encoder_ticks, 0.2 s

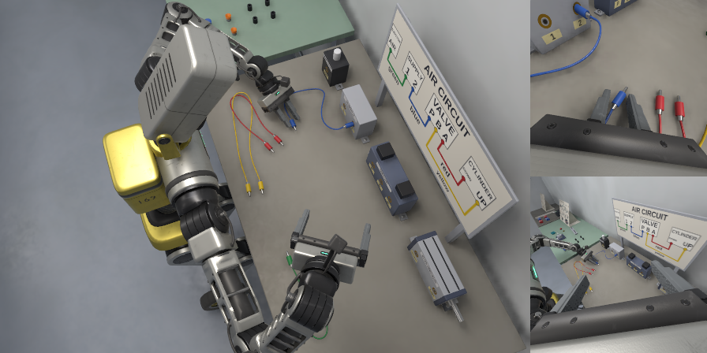R joints 25 83 43 100 -50 99 -19, 299 -369 482, 56 68 -47, 80 -60 8, 110. L joints 50 65 -78 115 -92 28 -31, 413 133 20, 31 -70 -64, -91 -41 0, 30. Torso joints 424. Base. Camera 102 -599 1364, 11 39 -91, 94 -35 -4
2329,2992,2533,3190,1480,3173,1836,110,2613,2786,1162,3354,1003,2365,1694,30,424,0,0,2048

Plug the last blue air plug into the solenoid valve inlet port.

2329,2992,2534,3190,1480,3173,1837,110,2610,2783,1160,3352,998,2362,1697,30,424,0,0,2048
